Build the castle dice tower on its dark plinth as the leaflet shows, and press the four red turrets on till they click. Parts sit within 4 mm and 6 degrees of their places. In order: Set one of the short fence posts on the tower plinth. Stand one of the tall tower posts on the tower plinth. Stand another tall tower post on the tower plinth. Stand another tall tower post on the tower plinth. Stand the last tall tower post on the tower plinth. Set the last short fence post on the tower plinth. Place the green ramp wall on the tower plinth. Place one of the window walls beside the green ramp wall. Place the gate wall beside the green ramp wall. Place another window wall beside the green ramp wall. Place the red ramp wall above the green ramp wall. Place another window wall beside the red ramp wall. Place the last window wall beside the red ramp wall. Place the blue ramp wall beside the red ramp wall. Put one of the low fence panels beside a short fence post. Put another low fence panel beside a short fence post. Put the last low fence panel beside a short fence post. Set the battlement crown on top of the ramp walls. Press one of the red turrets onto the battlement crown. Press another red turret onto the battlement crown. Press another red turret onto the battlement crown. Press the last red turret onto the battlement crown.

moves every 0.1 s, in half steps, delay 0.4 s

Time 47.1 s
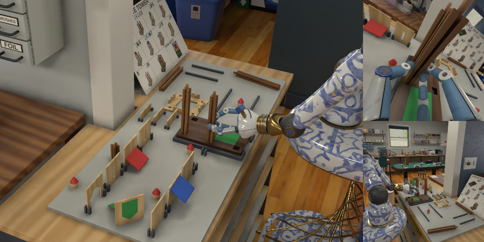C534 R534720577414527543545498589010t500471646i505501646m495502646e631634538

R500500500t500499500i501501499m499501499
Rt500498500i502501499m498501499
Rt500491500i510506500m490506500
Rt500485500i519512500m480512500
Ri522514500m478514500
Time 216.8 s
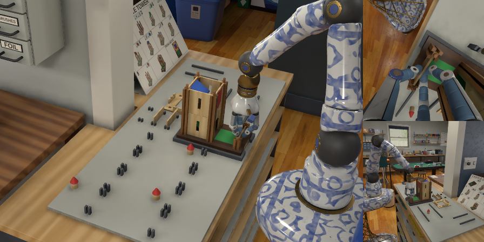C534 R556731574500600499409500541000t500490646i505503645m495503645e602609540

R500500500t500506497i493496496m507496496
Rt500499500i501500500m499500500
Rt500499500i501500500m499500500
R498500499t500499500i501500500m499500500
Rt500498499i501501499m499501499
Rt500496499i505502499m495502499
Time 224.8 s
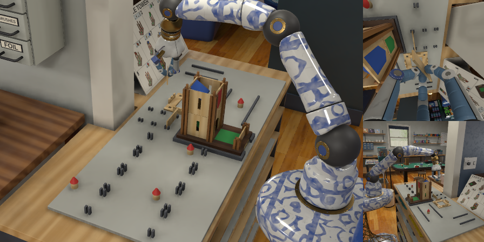C534 R497693607498598522441481578000t500492645i509505646m494501645e572629557

R613478464502438505500e607452428
R613494464502442505500e592460416
R606514466502450505500e566468411
R596528469503460503500e547478417
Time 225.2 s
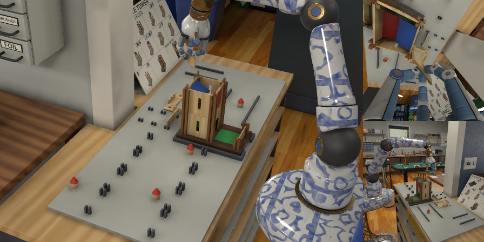C534 R514676602485597517412479543000t500492645i509505646m494501645e594615549

R582536474503468503500e542490443
R564542481501474503500
R540534489499484502500
R517516495
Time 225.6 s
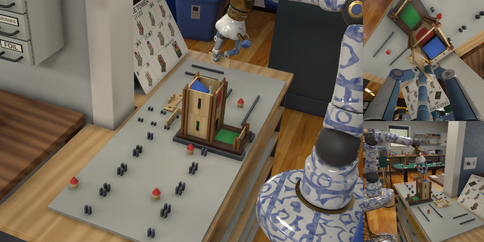C534 R537674594475596512403474503000t500492645i508505646m494501645e612606532

hold
hold
hold
hold
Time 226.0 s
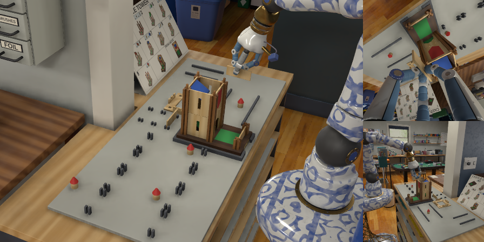C534 R550681590470595509405472484000t500492645i508505646m494501645e621605524

hold
R499508504500498500500
R497516508499498497500
R498522506
R499522502500500500500
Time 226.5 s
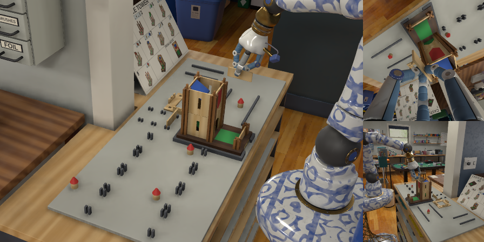C534 R551682589470595508405472484000t500492645i508505646m494501645e622605524

R502514501
hold
hold
hold
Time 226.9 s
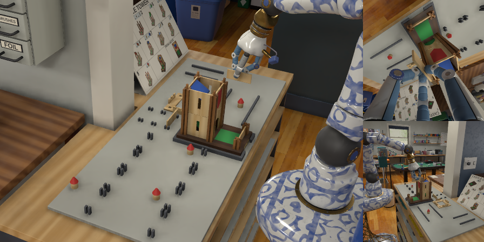C534 R550685590471595507405473483000t500492645i508505646m494501645e621606527

hold
R498502499
R498504499500498500500
R500508500
R500512500
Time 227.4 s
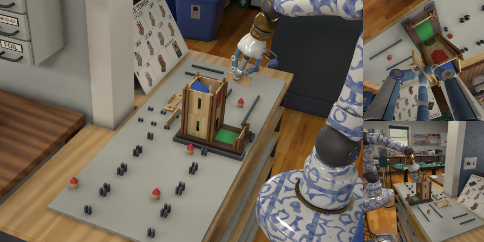C534 R550687590471595507405472483000t500492645i508505646m494501645e621606527

R500514500
R500512500
R499512502
R500510500
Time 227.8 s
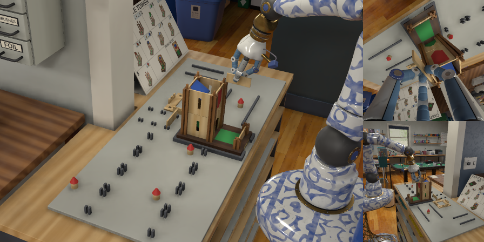C534 R550688590471595507406472482000t500492645i508505646m494501645e621606528

hold
R500502500
hold
hold
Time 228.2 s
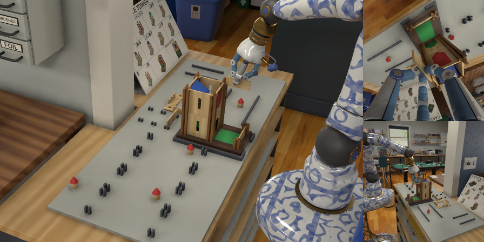C534 R550691590471595507406472482000t500492645i508505646m494501645e621606529

R500520500
R500544500
R502556501504500508500
R504558499505500515500
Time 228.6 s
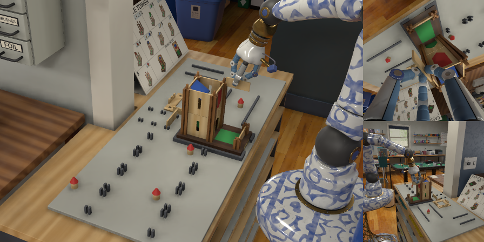C534 R550691590471595507406472482000t500492645i508505646m494501645e621607529

R507558498508500518500
R504558499508500520500
R504558499508500518500
R504554499507502515500
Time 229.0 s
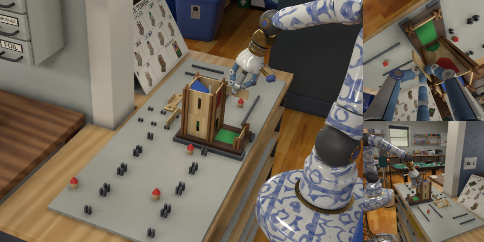C534 R550700590467594508407469482000t500492645i508505646m494501645e622608532

R503542499
R501528498501500503500
R500514500
R500506500
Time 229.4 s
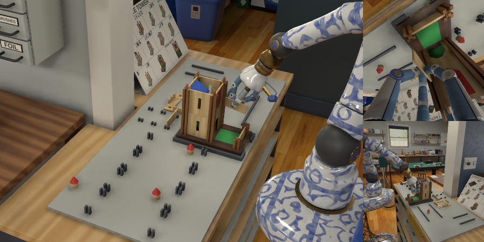C534 R551713590455588513411458480000t500492645i508505646m494501645e629611537

hold
hold
hold
R501500498
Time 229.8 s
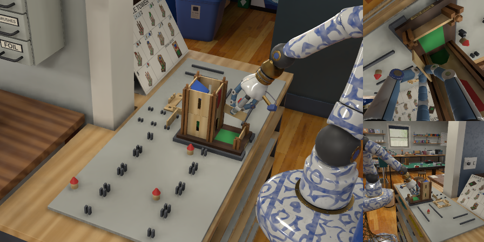C534 R551718590453587514412456480000t500492645i508505646m494501645e630613541

R499500496503500499500
R499500496
hold
hold
hold
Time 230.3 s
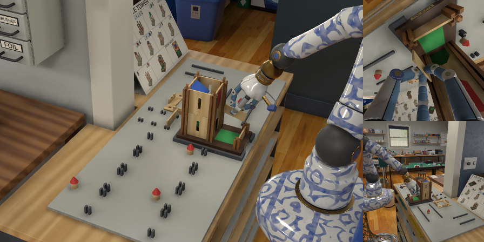C534 R551718590453587515412456480000t500492645i508505646m494501645e630613540

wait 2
R503500499
R501506498
R500512500
R500512500
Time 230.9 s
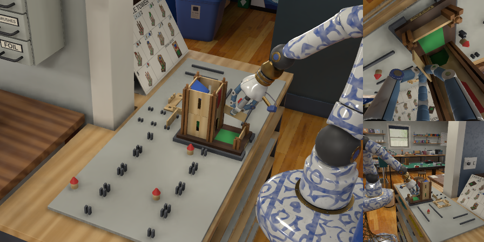C534 R551718589454587515412457479000t500492645i508505646m494501645e629613540

R500510500
R497510501496500492500
R495510502493500485500
R492508504492500482500
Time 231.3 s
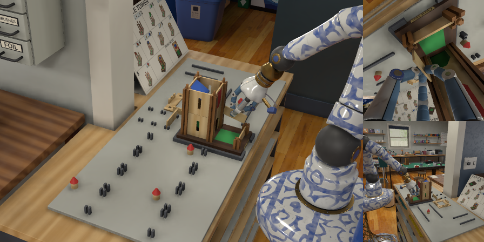C534 R551720589454587515412457479000t500492645i508505646m494501645e629613540

R493508502492500480500
R495510502493500483500
R495510502495500485500
R497506501
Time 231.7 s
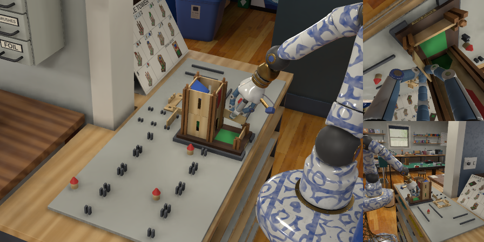C534 R551722589460591512409462480000t500492645i508505646m494501645e625613542

hold
hold
hold
R500518500
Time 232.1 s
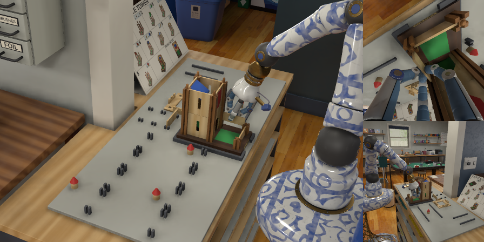C534 R550724590470595508406472482000t500492645i508505646m494501645e617612545

R500534500
R500534500
R500522500
R500512500
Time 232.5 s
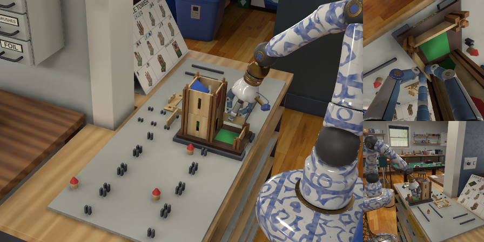C534 R550725590470595508406472482000t500492645i508505646m494501645e617612545

hold
hold
R500498500t500514491i478487484m520490485
Rt500505498i492495496m507496496
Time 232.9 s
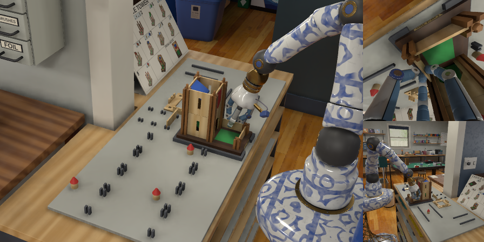C534 R550731590470595508406472482000t500492645i508505646m494501645e615614549

R500498500t500499500i501500500m499500500
Rt500499500i501501500m499501500
Rt500498499i501501499m499501499
Rt500498499i501501499m499501499
Rt500498499i502501499m497502499
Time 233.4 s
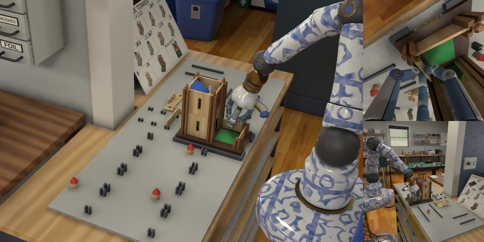C534 R550731590470595508406472482000t500492645i509505647m494501645e615615549

Rt500499500m497502500
R500494500t500499501i503501500m496502501
R507470498499502497500t500493501i506503500m492506501
R512442496t500492501m493506501
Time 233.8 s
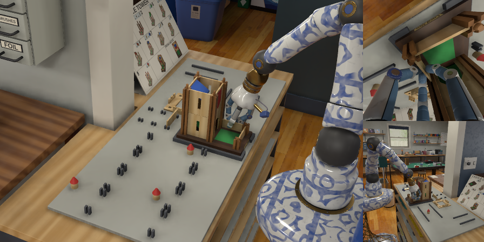C534 R550731590470595508406472482006t500489644i511507647m492502645e615614549

R510412495501504498500t500493501
R505392498501506496500m497503501
R498382499499508496500
R494380500499508496500t500499501
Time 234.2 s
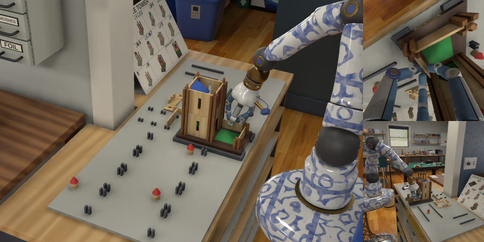C534 R551727589471596508405473483016t500485645i515509646m486506645e616613547

R489380500500510494500
R485380499500510494500
R480380501500512494500
R477382505500512494500
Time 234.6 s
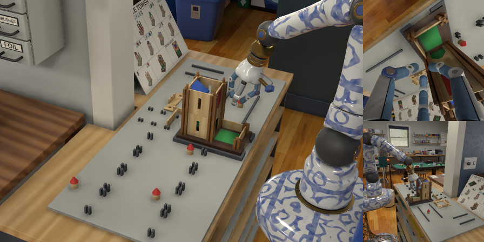C534 R552704589474596510404476487025t500480646i518510646m482510646e615606531

R468382506501512492500
R462384510503514492500
R448394515503516492500
R431410520502516494500
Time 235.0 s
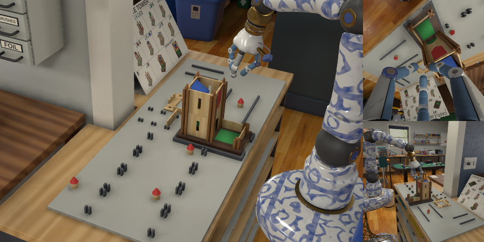C534 R548679590480597513402480495026t500479647i518511646m482510646e604602515

R411448528502516494500
R397488531503516492500
R396534529505516491500
R406566526507516492500
